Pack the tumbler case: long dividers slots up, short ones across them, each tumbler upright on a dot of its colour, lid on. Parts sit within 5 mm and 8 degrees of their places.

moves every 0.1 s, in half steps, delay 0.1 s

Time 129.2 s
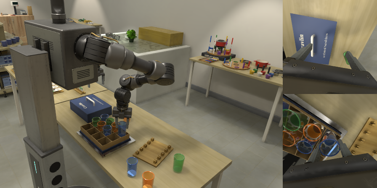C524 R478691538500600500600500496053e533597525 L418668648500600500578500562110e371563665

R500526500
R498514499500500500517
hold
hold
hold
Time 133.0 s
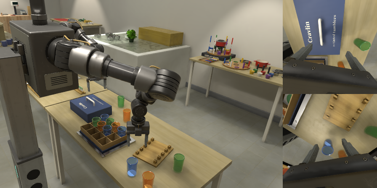C524 R501680480501600501600499506076e525576439 L424667624501600501588499548110e381563652

B499500487
L508510516 B502500474
B501500463
L497492488 B500500466
B499500482
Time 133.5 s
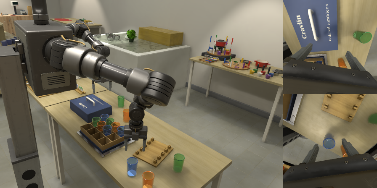C524 R499680472500600499600500497076e517576425 L435669622500600499592500540110e392563650

R497498500
L497506510
hold
hold
hold
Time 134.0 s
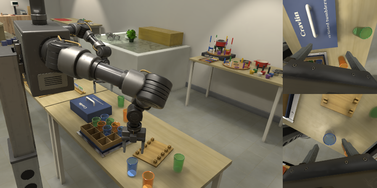C524 R498680470500600500600500496076e515576420 L437669621500600500592500538110e397563649

hold
hold
hold
hold
hold
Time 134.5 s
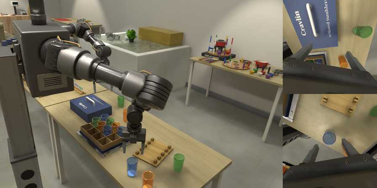C524 R498680469500600500600500496076e515576421 L437668620500600500592500538110e396563649

R500518497
R499534494
R498538496
R498530499
R499520502
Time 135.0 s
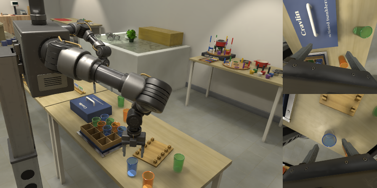C524 R498685468500600500600500496076e514579421 L437668620500600500592500538110e396563649

R500514500
R498506499
hold
hold
hold
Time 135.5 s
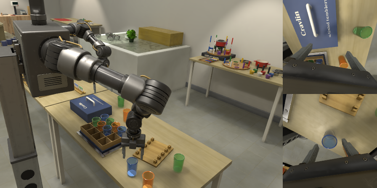C524 R498688468500600500600500496076e514581422 L437668620500600500592500538110e396563649

hold
R500512497
R498526493
R498542493
R498548496
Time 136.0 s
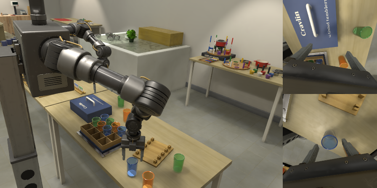C524 R497691468500600500600500496076e514583421 L437668620500600500592500538110e396563649

R500542500
R499530502500500500469
R499516502
hold
R500502500
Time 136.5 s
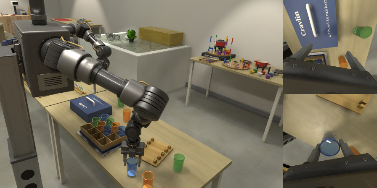C524 R497699468500600500600500496055e513588423 L437668620500600500592500538110e396563649

hold
hold
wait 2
R500482500502500501500
R495462506
R478444526e514472518
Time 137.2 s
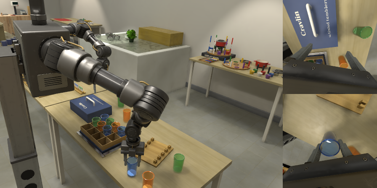C524 R497697468500600500600500496055e513588423 L437668620500600500592500538110e396563649

R454440548
R437448571
R428462583
R421472589
R423474587
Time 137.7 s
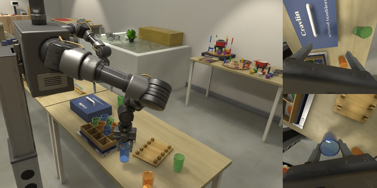C524 R485686482500600501600500496055e517585435 L437668620500600500592500538110e396563649

R422472584e500508650
R421472586
R421474586
R423476587e466498652
R423476587e455476661
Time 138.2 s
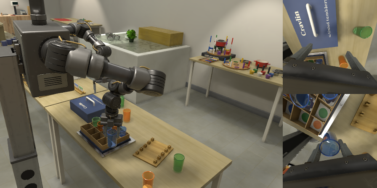C524 R466680503500600501600500496055e516588471 L437668620500600500592500538110e397563649

R423476587499500502500e444468655
R423478587e437472638
R420482587e426470629
R420486587e420474617
R424492585e423484597
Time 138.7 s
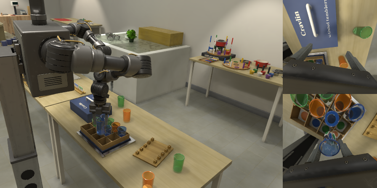C524 R447675524499600500600501496055e503582507 L437668620500600500592500538110e397563649

R429508579
R442526564
R464538538
R486536519e478540503
R498524503e493532492
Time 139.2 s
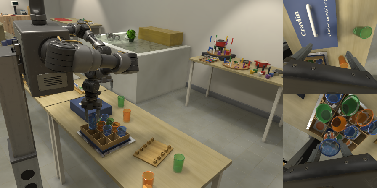C524 R433679540499600500600501496055e487584523 L436668620500600500592500538110e396563649

hold
hold
hold
hold
R501516498498500499500
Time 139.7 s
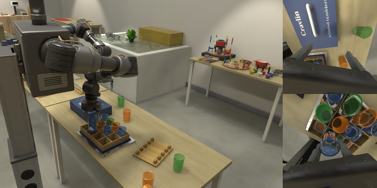C524 R433682540499600500600501496055e486588522 L437668620500600500592500538110e396563649

R501534498
R500558497
R500568500
R500564500e490558477
R500546500503502500500e495552474
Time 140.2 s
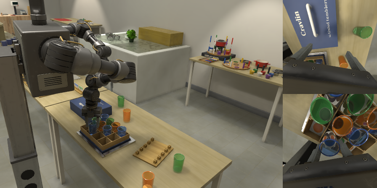C524 R433693540500600499600500496055e484595521 L437668620500600500592500538110e396563649

R501526498e498536479
R500514500500500500515
R500504500500500500500
hold
hold
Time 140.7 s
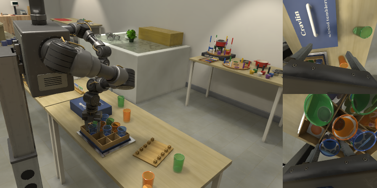C524 R433698540500600500600500495069e483602517 L437668620500600500592500538110e396563649

R500500500
hold
hold
R500480500
R502456497
R514432485
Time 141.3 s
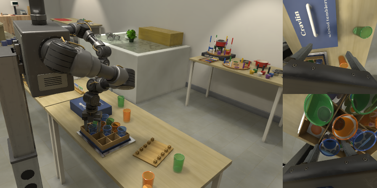C524 R433697540500600500600500495070e483602517 L437668620500600500592500538110e396563649

R530424467500500500506e542438497
R551444441e562444471
R570474420
R582494407
R583498405
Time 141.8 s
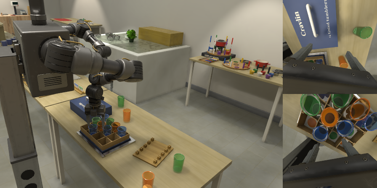C524 R442684530500600501600500495076e495591512 L436668620500600500592500538110e396563649

R585498406
R582500407
R581498408
R581498408
R582498407e544470358
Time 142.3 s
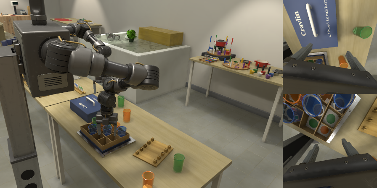C524 R462683507500600501600500495076e513588484 L437668620500600500592500538110e396563649

R584500408
R583502409
R583502409e502482340
R581502408e488486339
R581504408
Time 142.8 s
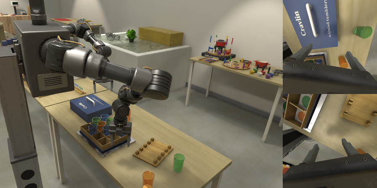C524 R482683485500600500600500495076e519581447 L437668620500600500592500538110e396563649

R581504408
R583504409
R583504409
R583504409
R579504414
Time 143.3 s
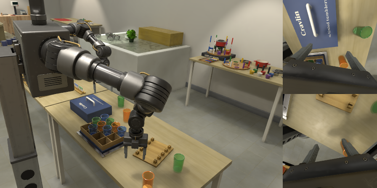C524 R502684462500600500600500495076e513576415 L437668620500600500592500538110e396563649

R571506421e473480445
R550512443e484488468
R531516466e494496488
R514516485
R506510495
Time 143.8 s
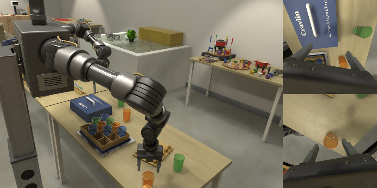C524 R517687446500600500600500495076e507573404 L437668620500600500592500538110e396563649

R501504498
hold
hold
R497512498501500498500
R495526496
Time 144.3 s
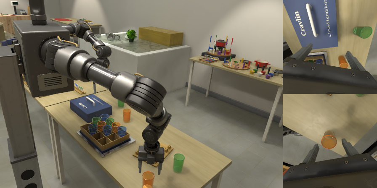C524 R518688445500600500600500495076e507573404 L437668620500600500592500538110e396563649

R496540495
R497546498
R498542499
R498532499500500500469
R500518500
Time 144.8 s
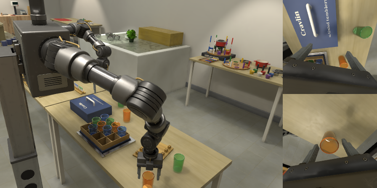C524 R517697444500600500600500495076e508578407 L437668620500600500592500538110e396563649

hold
hold
hold
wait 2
R499480502
R492460507
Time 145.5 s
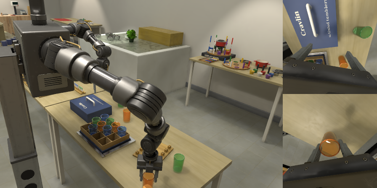C524 R517699444500600500600500495055e508580408 L437668620500600500592500538110e396563649

R474446531
R451444556
R433456577
R425470587
R421480593
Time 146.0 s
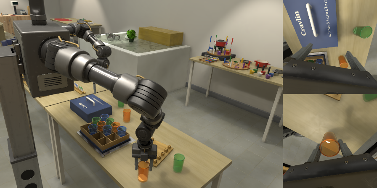C524 R509688453501600500600499495055e509576408 L437668620500600500592500538110e396563649

R421482593
R420482590
R419484592e531522618
R419486592499500502500
R419488592
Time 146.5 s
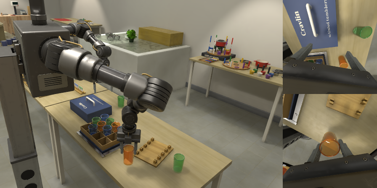C524 R490684475501600501600499495055e517582430 L437668620500600500592500538110e396563649

R420490590
R420494590
R419496592e480522657
R419496592
R423494587
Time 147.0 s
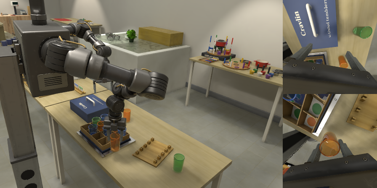C524 R471682498500600500600500495055e517588466 L437668620500600500592500538110e396563649

R429494582
R446496562
R461498543e470494570
R480500520e485488541
hold
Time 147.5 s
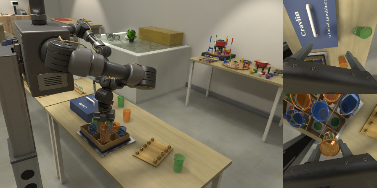C524 R455682515500600500600500495055e508590493 L436668620500600500592500538110e396563649

hold
hold
R500498500
R500506500500498500500
R500524500
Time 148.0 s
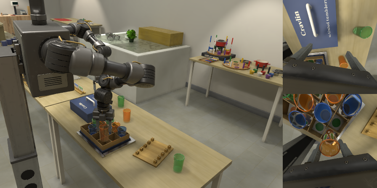C524 R455682516500600500600500495055e507589495 L437668620500600500592500538110e396563649

R500546500
R500564500
R501568498
R501556498
R500538500
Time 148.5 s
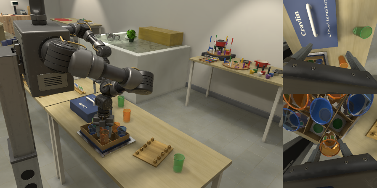C524 R455693516500600500600500496055e505598492 L437668620500600500592500538110e396563649

R500520500
R498508499500500500515
R500502500
hold
hold
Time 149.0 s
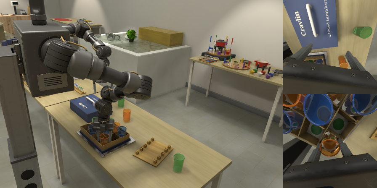C524 R455698516500600500600500496060e504602490 L437668620500600500592500538110e396563649

hold
hold
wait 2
R500478500
R501454498
R510424497
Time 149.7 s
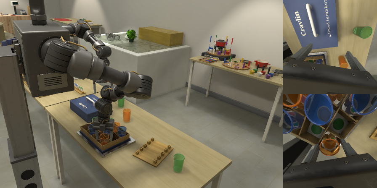C524 R455696516500600500600500496070e504601491 L437668620500600500592500538110e396563649

R524412491500500500506
R558432479e545428463
R591464468
R614490458
R618498459
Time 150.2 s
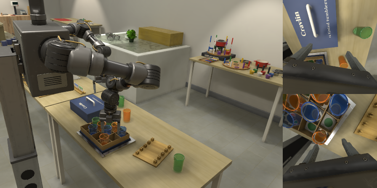C524 R467681512500600500600500496076e513587485 L436668620500600500592500538110e396563649

R617502457
R615502459
R614500461
R617500460
R616500462
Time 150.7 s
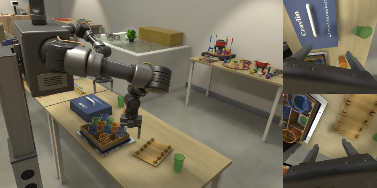C524 R496682502500600500600500496076e520579459 L436668620500600500592500538110e396563649

R617500460e503476442
R615500459e502476454
R617500460e501480466
R614502461e499486472
R616502462501500498500e499492482
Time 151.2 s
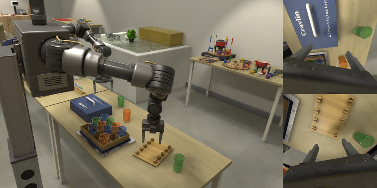C524 R524682492499600500600501496076e521574445 L437668620500600500592500538110e396563649

R617502460e501496496
R615502459e503500510
R609506461
R597514467
R566522479
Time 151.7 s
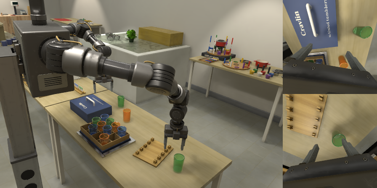C524 R551683482499600500600501496076e521573445 L437668620500600500592500538110e396563649

R534526488
R511522496
R504514498
hold
hold
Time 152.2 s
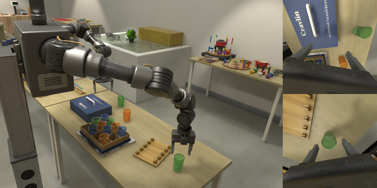C524 R558688480500600500600500496076e520578450 L437668620500600500592500538110e396563649

hold
R497512498
R495526494
R493542492
R498548496
R497544498
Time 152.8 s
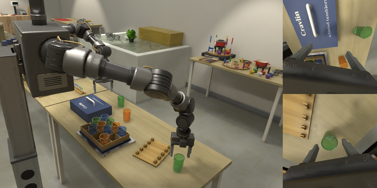C524 R558692479500600500600500496076e520582451 L437668620500600500592500538110e396563649

R499532502500500500469
R500518500
hold
hold
hold
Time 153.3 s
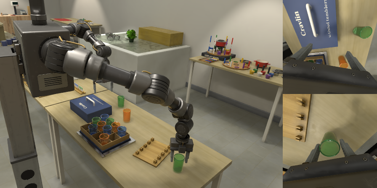C524 R557699479500600500600500496056e518588454 L437668620500600500592500538110e396563649

hold
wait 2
R499478502
R491458506
R466440519
R432440534500500500500
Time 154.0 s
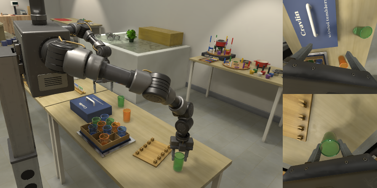C524 R557696479500600500600500496054e519584452 L437668620500600500592500538110e396563649

R407450548
R395464554
R390472557
R391472559
R393472557e504488525
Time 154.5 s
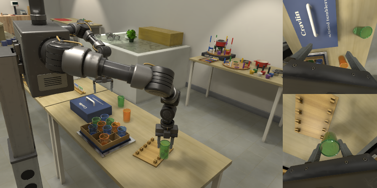C524 R536685490501600500600499496054e521576446 L436668620500600500592500538110e396563649

R391474556
R391476556
R390478557
R389480559
R389482559
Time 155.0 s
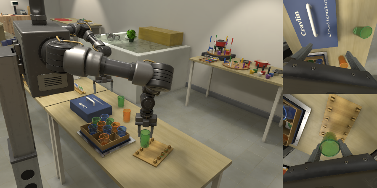C524 R510679504501600500600499496054e521575455 L437668620500600500592500538110e396563649

R390484557
R390484557e481508603
R390484557
R393488557
R399504552
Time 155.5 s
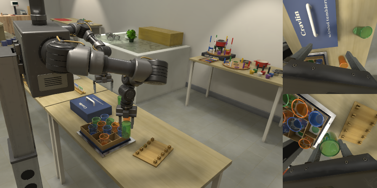C524 R484675518501600501600499496054e518577477 L437668620500600500592500538110e396563649

R416520542
R447534528
R479538512
R497528500
R501512498500500500500
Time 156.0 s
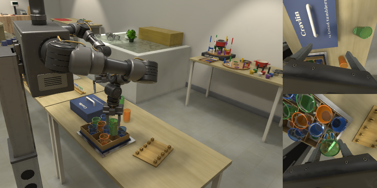C524 R466680527500600500600500496054e510585493 L436668620500600500592500538110e396563649

hold
hold
hold
hold
R501516498
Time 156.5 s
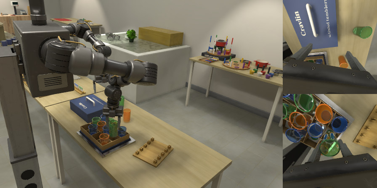C524 R466681527500600500600500496054e509586493 L437668620500600500592500538110e396563649

R500534497500502500500
R500558497
R500568500
R500564500
R500548500
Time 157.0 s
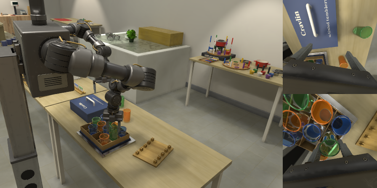C524 R466691527500600500600500495054e507593492 L437668620500600500592500538110e396563649

R501528498
R500514500500500500516
hold
hold
hold
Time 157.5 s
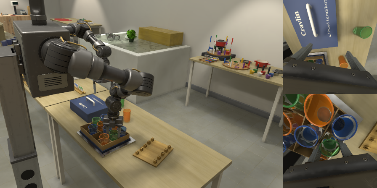C524 R467698527500600500600500495054e505598491 L437668620500600500592500538110e396563649

hold
hold
hold
hold
R500480500e506480505 L510506513500488500466
R502456497 L524514528500474500500
